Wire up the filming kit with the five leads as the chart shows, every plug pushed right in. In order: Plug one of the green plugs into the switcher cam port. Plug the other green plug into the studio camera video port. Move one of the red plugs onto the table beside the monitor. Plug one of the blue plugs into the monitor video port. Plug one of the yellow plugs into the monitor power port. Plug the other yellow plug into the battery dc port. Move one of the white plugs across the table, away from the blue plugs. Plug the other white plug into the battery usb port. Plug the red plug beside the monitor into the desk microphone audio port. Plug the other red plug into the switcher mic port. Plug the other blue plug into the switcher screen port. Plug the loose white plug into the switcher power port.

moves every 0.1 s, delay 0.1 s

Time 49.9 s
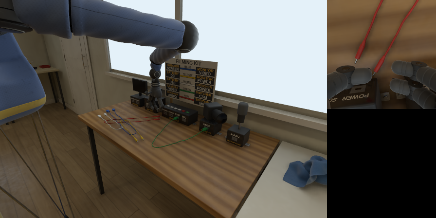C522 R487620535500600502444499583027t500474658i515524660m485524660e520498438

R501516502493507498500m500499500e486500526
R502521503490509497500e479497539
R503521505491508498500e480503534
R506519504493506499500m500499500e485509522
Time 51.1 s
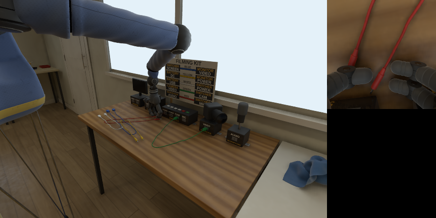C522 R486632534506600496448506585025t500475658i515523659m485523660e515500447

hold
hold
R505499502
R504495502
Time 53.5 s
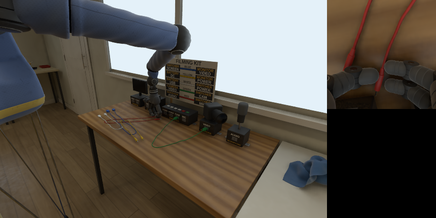C522 R486633535506600497447506585006t500486659i515512659m485516660e515501447

Ri500496501
Ri500496501m500495500
Ri500496501m500500501
Ri500496501
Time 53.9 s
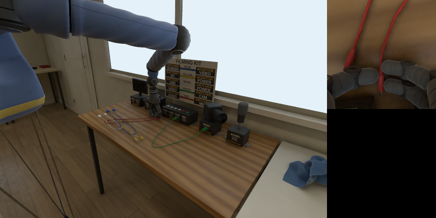C522 R486633535506600496447506585005t500483659i515508659m485514660e514501447

Ri500496501
Rt500501500i500501501
Rt500504499i500500499m500498500
hold
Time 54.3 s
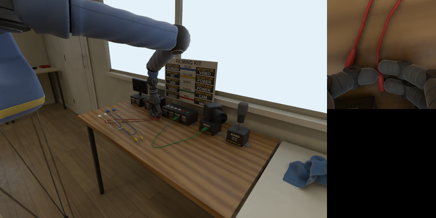C522 R486633535506600496447507585004t500483659i515505659m485515659e514501447

hold
Rm500497500
Rt500502499i500499501
hold
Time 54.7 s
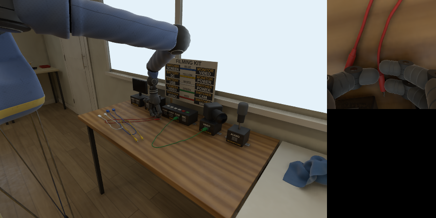C522 R486633535506600496447507585003t500485658i515506658m485516659e514501447

hold
R508505501
R508502500
R507497499
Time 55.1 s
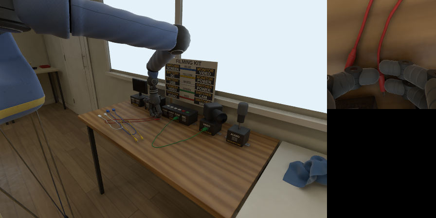C522 R486633535506600496448507585003t500485658i515506659m485515659e514501447

R505486498i500499500
R502473497498506503500t500502499
R496459497506502504500t500503499i500498499m500497499e517480477
R489451498513498504500i500497498
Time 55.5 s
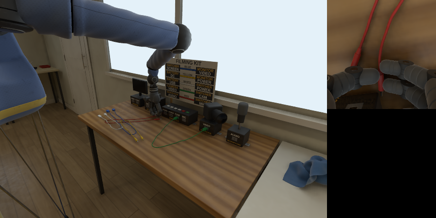C522 R486626534505600495449507586002t500486658i515507660m485513659e518495443

R477453504521492505500t500504498i500496498m500497499
R465459514527486505500t500505498
R458472525531481504500i500495498
R454485534533478503500t500506497i500494497m500496498e512520458
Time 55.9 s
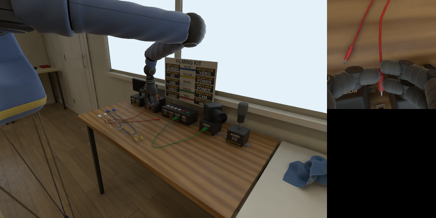C522 R475608539498596528436477573001t500486658i515507660m485513660e527493423

R453493537531478501500m500495498e505526472
R452496538528478499500t500507496i500493496e500527486
R451499538521477496500m500494497e493523508
R450500536513478493500
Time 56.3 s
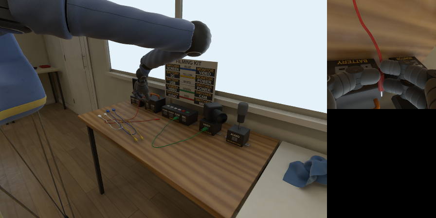C522 R452605559481577562415456529001t500486658i515507661m485513660e526502421

R451502534503479491500e479520542
R453504532495480488500t500509495i500492495m500493496e472515555
R457505528491482487500
R462504524489485487500
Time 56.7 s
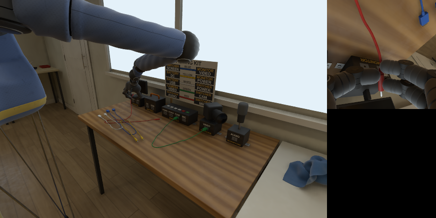C522 R434607571476581554405468505001t500487658i515507661m485513660e515506444

R466503522487486487500t500510495i500490495m500492496
R469505520486487486500
R473510517486489487500t500511494i500489494m500491496
R476514514486490488500t500512493m500490495e445486559
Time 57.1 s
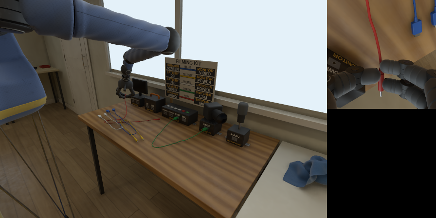C522 R421610580483593534402486489000t500487659i515507661m485512660e496499472

R477517513486490488500i500488493
R480520512486490488500t500513492m500490494
R486527508485491488500
R490528504487493489500t500514491i500487492m500489494
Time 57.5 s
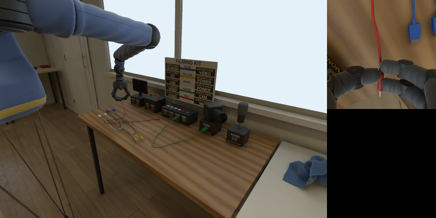C522 R412620585495599512403498475000t500487659i515507661m485512660e471497493

R494526501491496492500
R498521499496498496500t500515490i500486491
R500515498499499498500t500514491i500487492
R500509498t500513492i500488493m500490495
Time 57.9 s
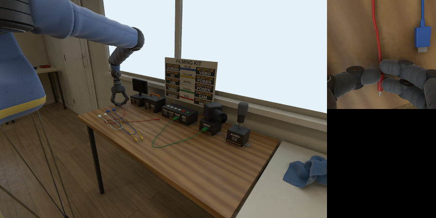C522 R411631586503600500405503469000t500487659i515506661m485512660e459502500

Rt500512492
hold
Rt500514491i500487492m500489494
Rt500516490i500486491m500488494
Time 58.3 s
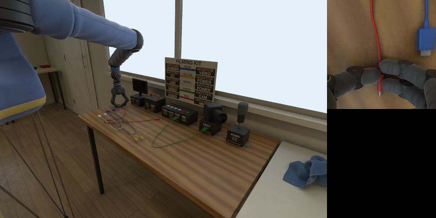C522 R411632586503600500405503469000t500487659i515506661m485511660e458502500

R499499500t500517489i500485491m500487493
hold
hold
R499499499
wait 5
Rt500512491i500490492m500491494
Rt500501497i500502496m500500498
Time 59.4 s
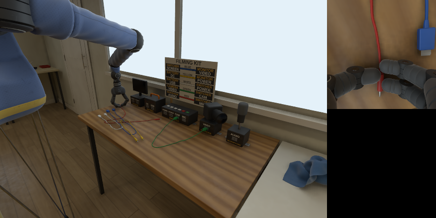C522 R411632586503600500405503469000t500487659i515506661m485511660e458502500

Rt500492501i500511499m500508500
R499498500t500490500i500512499m500510501
Rt500490501i500513501
Rt500496500i500507501
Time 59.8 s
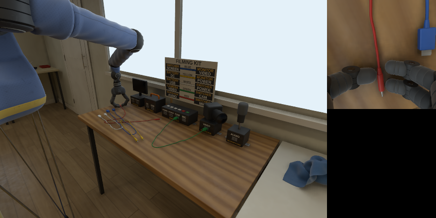C522 R411632586503600500405503469018t500478659i515518660m485520660e458502500

Rm500501500
R498498499i500501500m500501500
R497490497t500495500i500506500m500505500
R495478494
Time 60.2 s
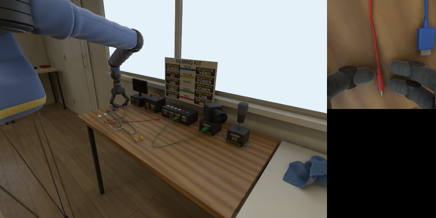C522 R410630585503600500405503469024t500476659i515522660m485522660e459501500

R492465487500498501500i500504500
R487456478499495502500
R485467465499492502500
R483489454499490502500e523495487
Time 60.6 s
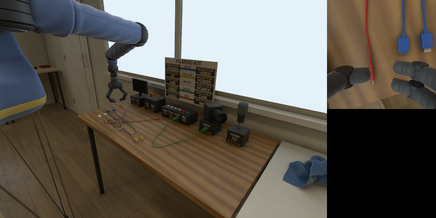C522 R406615576502600501407502463031t500472659i515526660m485526660e468493496

R487508462499491502500e514505491
R493516480499493501500
R496514492498496500500
R498506497499498500500
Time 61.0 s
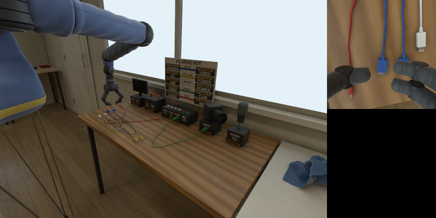C522 R403620565500600500412500453031t500472659i515526660m485526660e472495493

hold
hold
R499504499499501502500
R499511499498501504500
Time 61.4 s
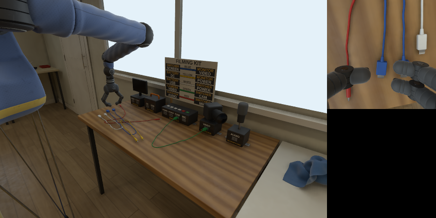C522 R403621565499600500412499453031t500472659i515526660m485526660e472496493

R499517499497501506500
R499519499496501507500
R500518499
R499515499
